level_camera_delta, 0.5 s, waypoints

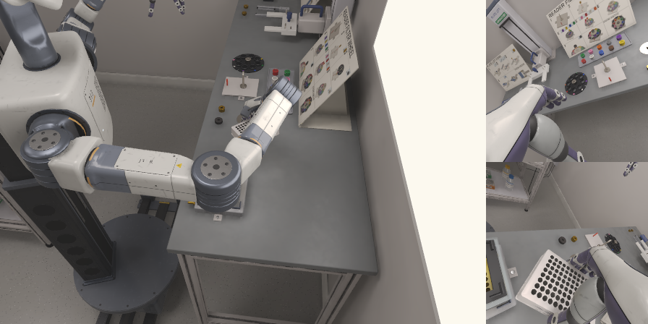R 34 739 784, 0 100 0, -54 0 84, 84, tips 15 -2 124, 21 99 126, 4 94 125, -13 94 121, -28 95 107. L -284 597 1260, 0 100 0, -98 0 -22, 96, tips 15 12 123, 21 -106 124, 4 -106 125, -13 -107 122, -28 -104 102. Base. Camera 869, 0 75 66, 100 0 0

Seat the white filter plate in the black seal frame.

R435464406499420501485t502526500i500490501m500496500r500499500l500501500 L500500500 B500500500
